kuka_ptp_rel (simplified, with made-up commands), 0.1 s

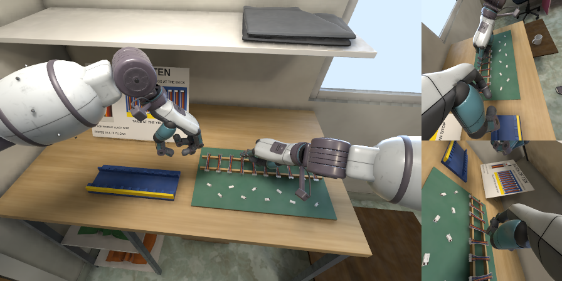R joints 93 66 -95 125 26 -36 27, 642 -184 78, 42 -9 -90, 55 81 17, 0, tips 44 95 117, 39 131 153, 7 49 80. L joints 91 47 -68 118 83 -80 -3, 581 96 186, -14 23 -96, -31 91 27, 9, tips 24 -37 133, 26 -79 135, 9 -54 93. Torso joints 469. Base. Head 0 46. Camera 203 0 631, 70 0 -72, 0 -100 0

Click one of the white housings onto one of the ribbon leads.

R: PTP_REL {A1 0.12, A2 0.03, A3 0.02, A4 0.04, A5 0.10, A6 -0.02, A7 -0.05}
L: PTP_REL {A1 1.56, A2 -0.69, A3 -3.06, A4 -1.30, A5 3.23, A6 2.06, A7 -6.13}
L: GRIP(8.8)
